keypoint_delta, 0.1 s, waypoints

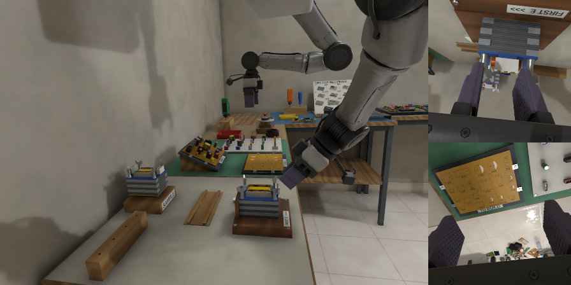R 153 125 1125, 0 100 0, 30 0 95, 94. L 171 261 612, -64 73 24, -35 -1 -94, 36. Base. Camera 379, -2 25 97, 100 7 0

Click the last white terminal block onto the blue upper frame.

R499500500501500500502499500 L473481491508509538565509546 B500500500
